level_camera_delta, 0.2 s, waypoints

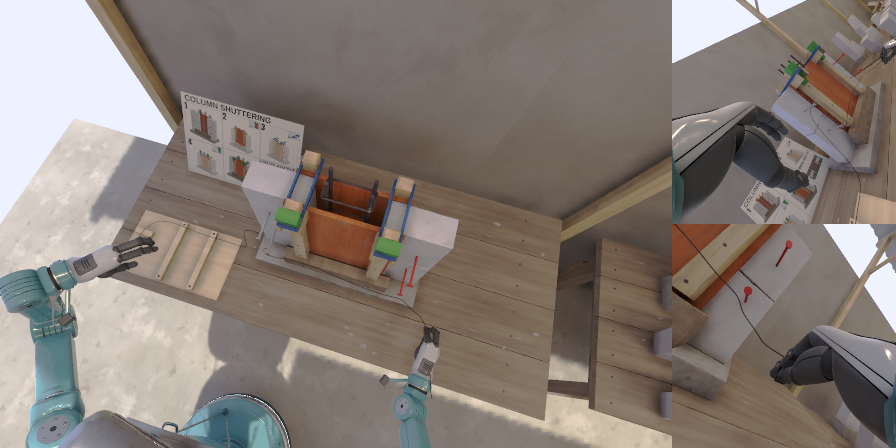R 294 1096 84, 28 62 73, 33 -78 54, 0, tips 13 47 124, 23 46 124, 4 49 127. L -446 840 235, 41 82 40, -74 56 -37, 66, tips 15 -6 125, 21 -87 126, 4 -87 126. Base. Camera 1203, 2 93 36, 100 -2 0

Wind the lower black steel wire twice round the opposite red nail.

R510503521503495514500t503515494i497492497m501493496 L500500500500500500501t500501500i500500500m500500500 B500500500
